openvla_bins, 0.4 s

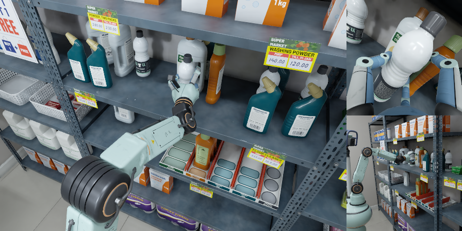R 56 -145 948, 13 -69 71, 99 7 -12, 74, tips 0 -36 147, 37 32 146, -40 30 146. Base. Camera 1071, 0 -72 -69

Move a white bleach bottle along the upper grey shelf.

130 136 119 127 161 158 103 128 128 128 128 128 128 128 128 128 128 128 128
